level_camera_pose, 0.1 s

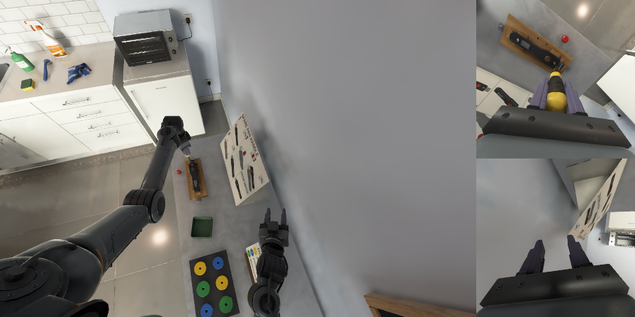R 144 713 170, 24 46 86, -95 29 11, 46. L -270 813 513, 0 100 2, -61 -1 79, 30. Base. Camera 1012, 0 87 50, 100 0 0
R536678293524546586405529511046 L433703378500600502439499579030 B500500500

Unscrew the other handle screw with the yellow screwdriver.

L432703378502600501485499599000
